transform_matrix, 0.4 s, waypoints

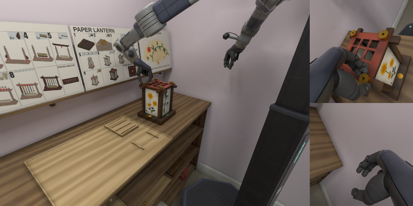R 303 -198 328, 0 0 -100, 83 -56 0, 34, tips 15 23 125, 24 71 126, 6 71 125, -10 40 67, -21 39 60. L 521 267 233, 0 0 -100, 28 96 0, 20, tips 16 -27 124, 24 -61 125, 6 -63 125, -10 -43 56, -22 -42 51. Base. Camera -256 693 498, 76 -49 -41, -53 -85 3
right matrix: 0.559 0.829 0.001 0.303 0.829 -0.559 -0.003 -0.198 -0.002 0.003 -1.000 0.328; gripper: 0.034; thumb: 0.015 0.023 0.125; index: 0.024 0.071 0.126; middle: 0.006 0.071 0.125; ring: -0.010 0.040 0.067; little: -0.021 0.039 0.060
left matrix: -0.961 0.276 -0.004 0.521 0.276 0.961 0.000 0.267 0.003 -0.001 -1.000 0.233; gripper: 0.020; thumb: 0.016 -0.027 0.124; index: 0.024 -0.061 0.125; middle: 0.006 -0.063 0.125; ring: -0.010 -0.043 0.056; little: -0.022 -0.042 0.051
base: 0.000 0.000 0.000

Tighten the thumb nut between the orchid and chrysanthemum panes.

right matrix: 0.559 0.829 0.002 0.303 0.829 -0.559 -0.003 -0.198 -0.001 0.003 -1.000 0.328; ring: -0.010 0.041 0.066
left matrix: -0.950 -0.312 -0.008 0.521 -0.312 0.950 0.008 0.267 0.005 0.010 -1.000 0.232; gripper: 0.035; thumb: 0.015 -0.022 0.123; index: 0.024 -0.071 0.125; middle: 0.006 -0.070 0.125; ring: -0.010 -0.041 0.061; little: -0.022 -0.041 0.054
